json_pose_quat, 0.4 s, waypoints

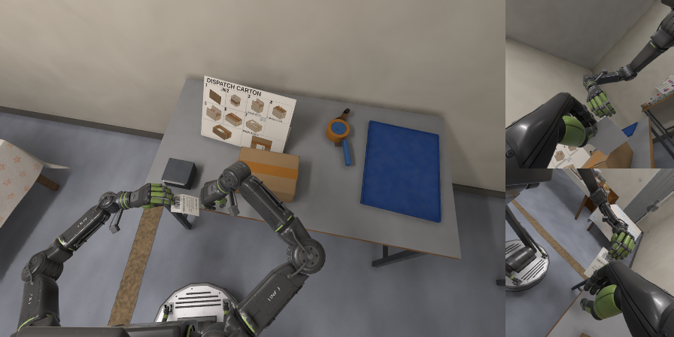R 452 -206 1049, -4 -11 -99, -2 99 -11, 14, tips 15 32 125, 21 61 125, 4 61 125, -12 62 121, -28 64 110. L 479 -37 1039, -1 -91 -42, 0 42 -91, 0, tips 16 -41 124, 21 -52 125, 4 -51 125, -12 -47 120, -28 -49 109. Base. Camera 145 -317 1977, 43 -2 -90, -6 -100 0
{"right": {"position": [0.452, -0.206, 1.049], "rotation": [0.019, 0.008, -0.998, 0.055], "gripper": 0.014, "thumb": [0.015, 0.032, 0.125], "index": [0.021, 0.061, 0.125], "middle": [0.004, 0.061, 0.125], "ring": [-0.012, 0.062, 0.121], "little": [-0.028, 0.064, 0.110]}, "left": {"position": [0.479, -0.037, 1.039], "rotation": [0.004, -0.001, -0.842, 0.539], "gripper": 0.000, "thumb": [0.016, -0.041, 0.124], "index": [0.021, -0.052, 0.125], "middle": [0.004, -0.051, 0.125], "ring": [-0.012, -0.047, 0.120], "little": [-0.028, -0.049, 0.109]}, "base": [0.000, 0.000, 0.000]}

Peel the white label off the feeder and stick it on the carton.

{"right": {"position": [0.451, -0.206, 1.049], "rotation": [0.018, 0.007, -0.998, 0.055], "little": [-0.027, 0.065, 0.109]}, "left": {"rotation": [0.003, 0.001, -0.842, 0.539], "thumb": [0.017, -0.051, 0.120], "index": [0.020, -0.046, 0.122], "middle": [0.005, -0.047, 0.123]}, "base": [0.000, 0.001, 0.000]}
